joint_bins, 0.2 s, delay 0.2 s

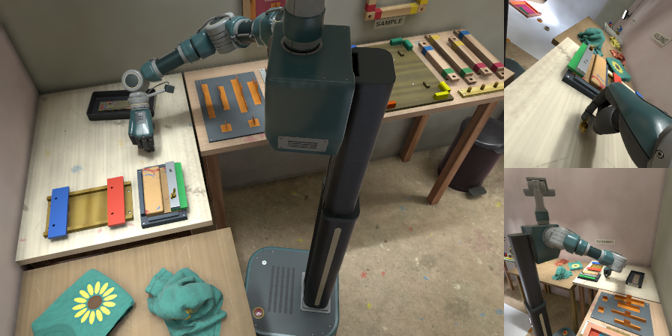R joints 54 42 -77 65 118 -69 -101, 510 -159 26, -3 13 -99, -28 95 13, 0, tips 5 50 119, 18 45 121, 6 45 66, -10 41 58, -21 40 52. Torso joints 836. Base. Camera 60 687 1005, 9 -63 -77, -99 -12 -1

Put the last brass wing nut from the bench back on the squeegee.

128 128 128 129 128 128 129 0 128 128 128 128 128 128 128 128 128 127 129 128 128 129 127 128 128 128 128
